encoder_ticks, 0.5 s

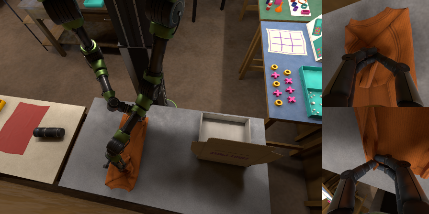R joints -31 -20 94 68 -55 88, 274 45 829, 0 39 -92, -1 -92 -39, 0, tips 0 -6 141, 12 7 144, -12 8 144. L joints -26 22 56 22 -57 84, 612 -21 842, 42 20 -88, -20 -93 -30, 0, tips 0 4 141, 12 -4 144, -12 -7 144. Torso joints 763. Base. Camera 742 346 1943, -45 -15 -88, -15 98 -9
1699,1817,3115,2825,1419,3048,0,0,-6,141,12,7,144,-12,8,144,1753,2296,2684,2302,1403,3004,0,0,4,141,12,-4,144,-12,-7,144,763,0,0,2048

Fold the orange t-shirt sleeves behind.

1656,1818,3150,2701,1435,3167,0,0,12,131,12,-7,137,-12,-8,137,1797,2306,2662,2381,1401,2933,0,0,-13,131,12,9,137,-12,9,137,763,0,0,2048
